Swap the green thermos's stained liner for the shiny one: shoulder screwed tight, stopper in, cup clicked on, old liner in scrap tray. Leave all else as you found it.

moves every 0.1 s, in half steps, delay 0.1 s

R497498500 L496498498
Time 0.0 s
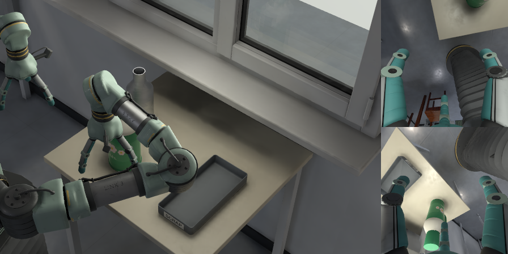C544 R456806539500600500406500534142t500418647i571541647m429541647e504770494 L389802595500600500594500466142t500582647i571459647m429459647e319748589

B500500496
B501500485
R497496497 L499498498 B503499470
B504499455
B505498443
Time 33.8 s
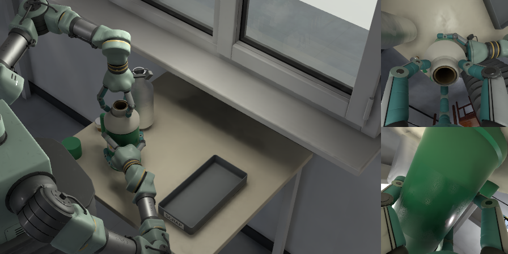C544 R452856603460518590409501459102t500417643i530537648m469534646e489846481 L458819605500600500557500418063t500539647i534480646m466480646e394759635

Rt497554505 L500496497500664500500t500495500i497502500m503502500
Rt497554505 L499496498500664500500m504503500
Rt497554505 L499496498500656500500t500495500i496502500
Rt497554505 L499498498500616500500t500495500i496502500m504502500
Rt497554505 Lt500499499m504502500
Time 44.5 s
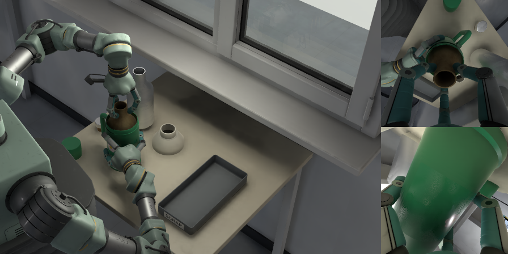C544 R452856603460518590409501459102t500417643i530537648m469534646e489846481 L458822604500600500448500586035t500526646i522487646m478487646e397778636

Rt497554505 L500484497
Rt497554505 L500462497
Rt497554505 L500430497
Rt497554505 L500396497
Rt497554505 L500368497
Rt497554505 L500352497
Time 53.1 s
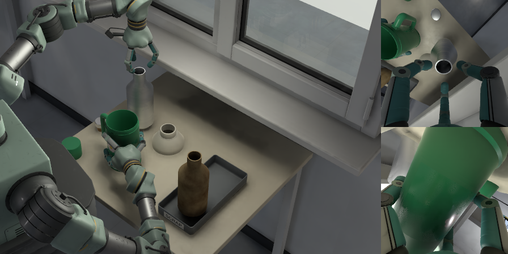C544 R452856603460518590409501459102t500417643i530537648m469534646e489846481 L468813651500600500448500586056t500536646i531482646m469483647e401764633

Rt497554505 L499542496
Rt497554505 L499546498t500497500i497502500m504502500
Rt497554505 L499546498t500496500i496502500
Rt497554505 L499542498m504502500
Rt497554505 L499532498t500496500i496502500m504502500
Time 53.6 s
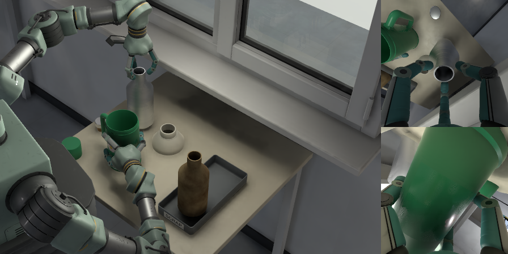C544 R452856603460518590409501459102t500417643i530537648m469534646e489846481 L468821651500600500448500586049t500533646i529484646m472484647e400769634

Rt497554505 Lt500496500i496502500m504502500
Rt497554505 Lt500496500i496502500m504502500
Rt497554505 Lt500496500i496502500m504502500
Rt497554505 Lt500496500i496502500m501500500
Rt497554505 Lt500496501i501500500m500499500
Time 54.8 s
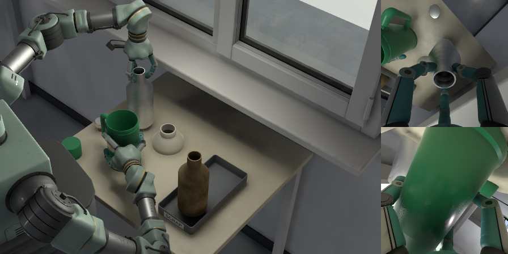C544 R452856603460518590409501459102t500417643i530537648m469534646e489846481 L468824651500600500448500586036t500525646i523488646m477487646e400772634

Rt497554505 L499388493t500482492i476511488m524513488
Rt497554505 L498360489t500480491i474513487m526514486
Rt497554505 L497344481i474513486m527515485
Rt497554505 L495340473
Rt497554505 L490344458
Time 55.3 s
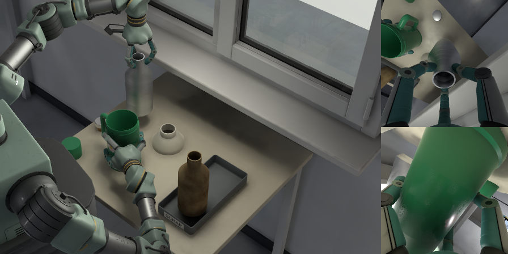C544 R452856603460518590409501459102t500417643i530537648m469534646e489846480 L468806650500600500448500586035t500524646i523487646m477487646e401760632

Rt497554505 L487350445
Rt497554505 L482362423
Rt497554505 L479376405
Rt497554505 L473404383
Rt497554505 L469432366
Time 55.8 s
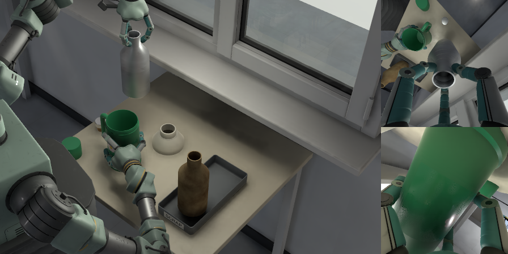C544 R452856603460518590409501459102t500417643i530537648m469534646e489846481 L466778639500600500448500586035t500524646i523487646m477487646e400742627

Rt497554505 L466466356
Rt497554505 L464494354
Rt497554505 L467516370e506534513
Rt497554505 L473526392e515542514
Rt497554505 L483522428e518534508
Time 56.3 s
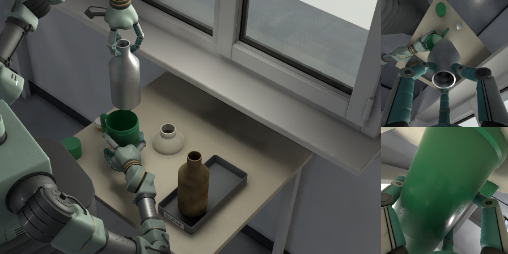C544 R452856603460518590409501459102t500417643i530537648m469534646e489846481 L460771613500600501448499586035t500524646i523487646m477487646e397739627

Rt497554505 Le511520504
Rt497554505
Rt497554505
Rt497554505
Rt497554505
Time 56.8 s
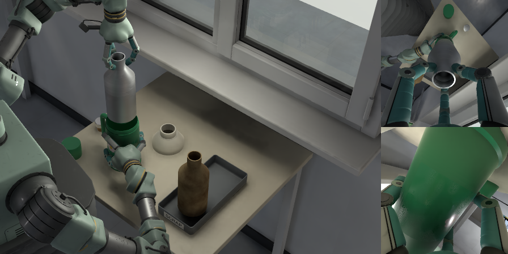C544 R452856603460518590409501459102t500417643i530537648m469534646e489846481 L458775604500600500448500585035t500524646i523487646m477487646e398743628

Rt497554505
Rt497554505 L497496497
Rt497554505 L497506497
Rt497554505 L496522498t500481491i473512486m527514485
Rt497554505 L496538501
Rt497554505 L496550501
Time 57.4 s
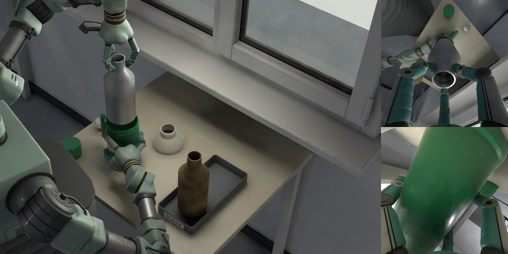C544 R452856603460518590409501459102t500417643i530537648m469534646e489846481 L458777604500600500448500586035t500524646i523487646m477487646e398744628

Rt497554505 L497562500
Rt497554505 L499578498
Rt497554505 L499594498
Rt497554505 L499606498
Rt497554505 L497614497
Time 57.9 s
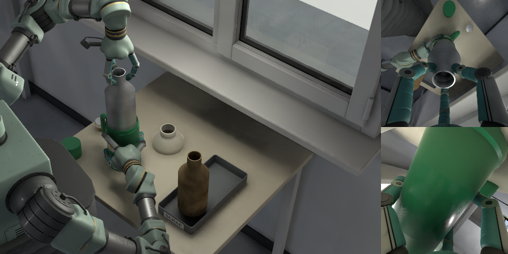C544 R452856603460518590409501459102t500417643i530537648m469534646e489846481 L458791605500600500448500586035t500524646i523487646m477487646e398755632

Rt497554505 L497616497
Rt497554505 L497614497
Rt497554505 L497608497
Rt497554505 L499594498
Rt497554505 L499576498
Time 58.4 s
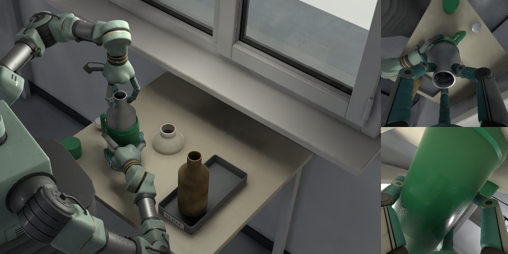C544 R452856603460518590409501459102t500417643i530537648m469534646e489846481 L458814605500600500448500586035t500524646i523487646m477487646e398771635

Rt497554505 L499552498
Rt497554505
Rt497554505
Rt497554505 L499500498m528513485
Rt497554505
Rt497554505
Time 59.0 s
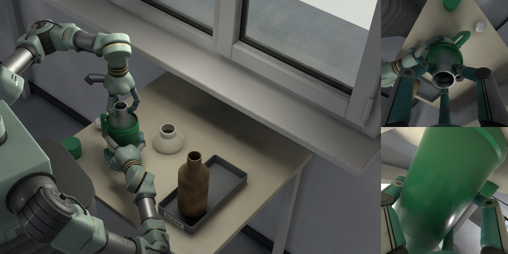C544 R452856603460518590409501459102t500417643i530537648m469534646e489846481 L458822605500600500448500586035t500524645i523487646m477487646e397779636

Rt497554505
Rt497554505 L499500498t500490496i486507494m515507494
Rt497554505 Lt500501500i499500500m501500500
Rt497554505 L499498498t500502500i501499500m499499500
Rt497554505 L500496497t500502500i502499500m498499500
Rt497554505 Lt500503500i503498500m497498500
Rt497554505 L500494497t500508500i507496500m493496500
Rt497554505 L499478498t500518500i513493500m487493500
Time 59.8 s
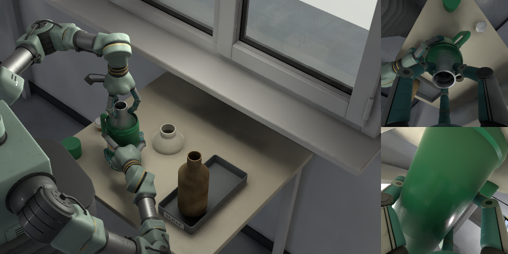C544 R452856603460518590409501459102t500417643i530537648m469534646e489846481 L458822605500600500448500586041t500528646i525485646m475485647e397778636

Rt497554505 L499450498t500515500i511494500
Rt497554505 L514428507t500509500
Rt497554505 L538418520m497498500
Rt497554505 L569436538
Rt497554505 L598464553
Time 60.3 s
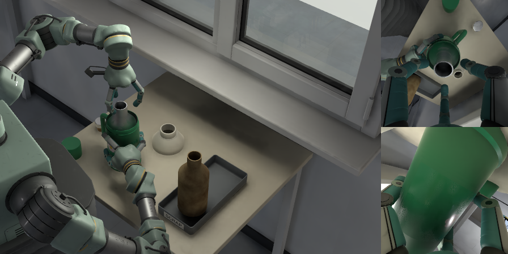C544 R452856603460518590409501459102t500417643i530537648m469534646e489846481 L459814606500600500448500586071t500544646i537479646m463479647e398772635

Rt497554505 L612502562
Rt497554505 L614534563
Rt497554505 L605564560
Rt497554505 L594590554
Rt497554505 L580610547
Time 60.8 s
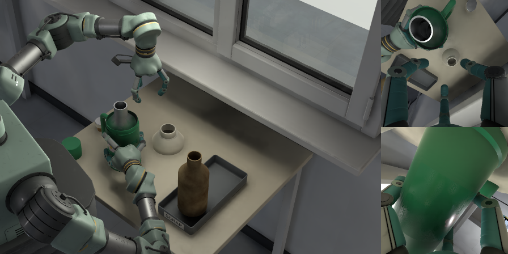C544 R452856603460518590409501459102t500417643i530537648m469534646e489846481 L479813617499600499448500586071t500544646i538479646m462478647e411768628

Rt497554505 L565624539
Rt497554505 L550636528
Rt497554505 L535642520
Rt497554505 L522638513
Rt497554505 L512622508
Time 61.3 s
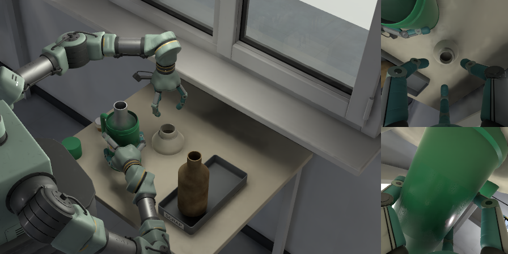C544 R452856603460518590409501459102t500417643i530537648m469534646e489846481 L492837624499600500448500586071t500544646i538479646m462478647e422781622

Rt497554505 L505592503
Rt497554505 L502554499e505546485
Rt497554505 Le502526490
Rt497554505
Rt497554505
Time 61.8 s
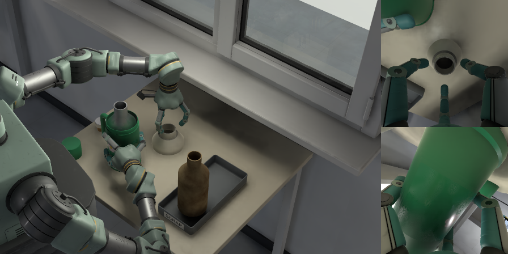C544 R452856603460518590409501459102t500417643i530537648m469534646e489846481 L494854625500600500448500586071t500544646i538479646m462478647e424792619

Rt497554505
Rt497554505
Rt497554505
Rt497554505 L497498500
Rt497554505
Rt497554505
Rt497554505 L497498500
Rt497554505
Rt497554505
Rt497554505
Rt497554505
Rt497554505 L499500498
Rt497554505 L499516498
Rt497554505 L499534498t500496501i497502501m504502500
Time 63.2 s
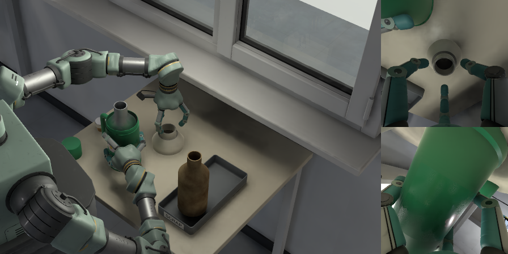C544 R452856603460518590409501459102t500417643i530537648m469534646e489846481 L494854625500600500448500586071t500544646i538479646m462478647e423793619

Rt497554505 L499548498i496502501
Rt497554505 L499550498t500496500i496502500m504503500
Rt497554505 L499536498t500495500i495502500m505503500
Rt497554505 L499520498t500495500i495503500m505503500
Rt497554505 Lt500495500m505503500
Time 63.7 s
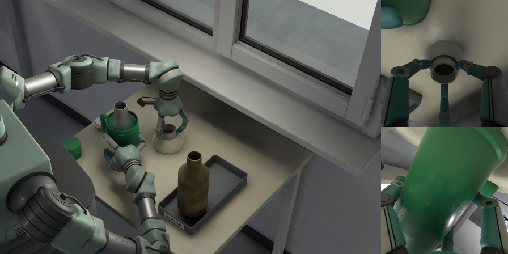C544 R452856603460518590409501459102t500417643i530537648m469534646e489846481 L494862626500600500448500586062t500539647i534481647m467481647e424797617

Rt497554505 Lt500495500i495503500m505503500
Rt497554505 Lt500495500i498501500m502501500
Rt497554505 Lt500499500
Rt497554505 Lt500490497i486508495m514508495
Rt497554505 Lt500481493i474515488m526515488
Rt497554505 L497494500t500473488i466519481m534519481
Rt497554505 L499466498500498500500t500474489i468518482m532518482
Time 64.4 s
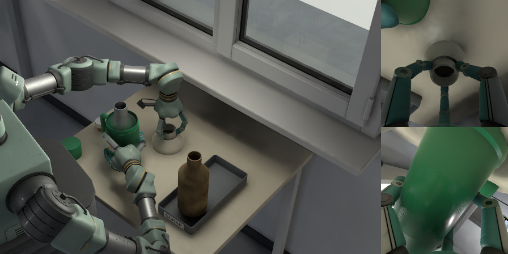C544 R452856603460518590409501459102t500417643i530537648m469534646e489846481 L494863625500600500448500586050t500533646i529483646m472484646e424798617

Rt497554505 L499432498500496500500i468518483
Rt497554505 L499394498500492500500
Rt497554505 L497368497500488500500
Rt497554505 L496354498500486500500
Rt497554505 L495346497500484500500
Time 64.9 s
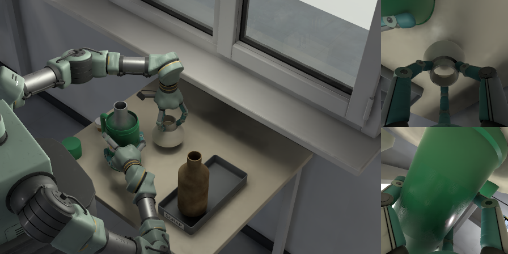C544 R452856603460518590409501459102t500417643i530537648m469534646e489846481 L494851625500600500445500584049t500532646i529483646m472484646e423791619

Rt497554505 L493346495500484500500
Rt497554505 L488344492500484500500
Rt497554505 L480346489500484500500
Rt497554505 L472348482500484500500
Rt497554505 L455358472500484500500
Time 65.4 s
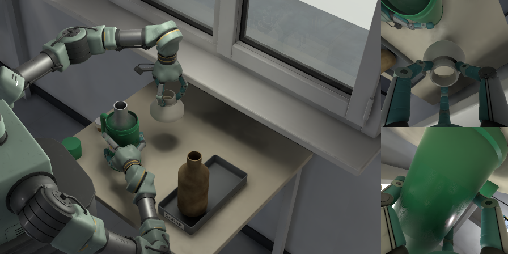C544 R452856603460518590409501459102t500417643i530537648m469534646e489846481 L493822625500600500437500578049t500532646i529483646m472484646e422773621

Rt497554505 L438368464500484500500
Rt497554505 L416390451500486500500
Rt497554505 L398410443498484501500e431462536
Rt497554505 L383440432498484501500e427488541
Rt497554505 L376466430498484501500e423502542
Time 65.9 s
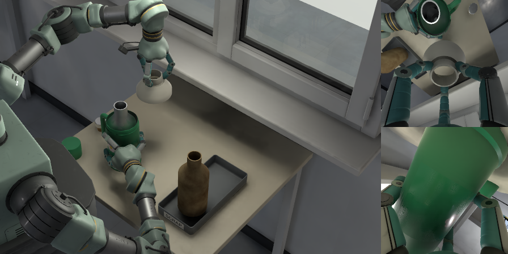C544 R452856603460518590409501459102t500417643i530537648m469534646e489846481 L481798618500600501429500571049t500532646i529483646m472484646e413758626

Rt497554505 L380500431500486500500e427520541
Rt497554505 L393528439498486501500e436532536
Rt497554505 L425554456e460548527
Rt497554505 L457568474498494501500
Rt497554505 L482576489
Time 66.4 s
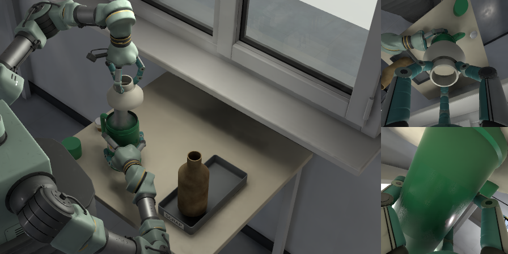C544 R452856603460518590409501459102t500417643i530537648m469534646e489846481 L460798606501600500423500563049t500532646i529483646m472484646e399762633

Rt497554505 L495576494
Rt497554505 L497574497
Rt497554505 L499570498
Rt497554505 L499560498
Rt497554505 L499548498
